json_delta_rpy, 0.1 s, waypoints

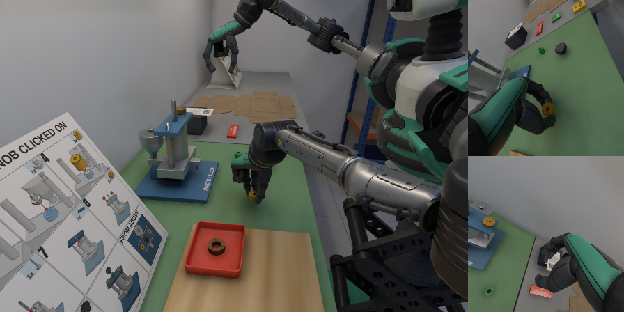R 582 -154 271, 1 0 -100, 100 -5 1, 42, tips 15 18 124, 24 76 126, 6 75 125, -10 40 66, -21 39 60. L 425 129 36, 1 0 -100, -52 85 0, 23, tips 15 -26 124, 24 -63 125, 7 -64 126, -10 -43 56, -22 -42 51. Base. Camera 358 685 422, 19 -87 -46, -98 -22 2

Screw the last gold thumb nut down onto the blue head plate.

{"right": {"position": {"x": -0.1, "y": 0.4, "z": -0.5}, "thumb": {"thumb_x": 0.1, "thumb_y": -0.1, "thumb_z": 0.0}, "index": {"index_x": 0.0, "index_y": 0.1, "index_z": 0.0}, "middle": {"middle_x": 0.0, "middle_y": 0.1, "middle_z": 0.0}, "ring": {"ring_x": -0.2, "ring_y": 0.3, "ring_z": 0.0}, "little": {"little_x": 0.4, "little_y": -0.1, "little_z": -0.1}}, "left": {"position": {"x": 6.2, "y": 0.0, "z": 35.4}, "rotation": {"roll": -0.3, "pitch": -0.1, "yaw": 0.7}, "grip": 0.09, "thumb": {"thumb_x": 0.0, "thumb_y": -5.0, "thumb_z": -1.0}, "index": {"index_x": -1.2, "index_y": 2.9, "index_z": -0.9}, "middle": {"middle_x": -1.0, "middle_y": 4.0, "middle_z": -1.0}, "ring": {"ring_x": -0.1, "ring_y": -0.2, "ring_z": -0.3}, "little": {"little_x": 0.5, "little_y": -0.1, "little_z": 0.5}}, "base": {"forward": 0.1, "left": 0.1, "turn_left": 0.0}}
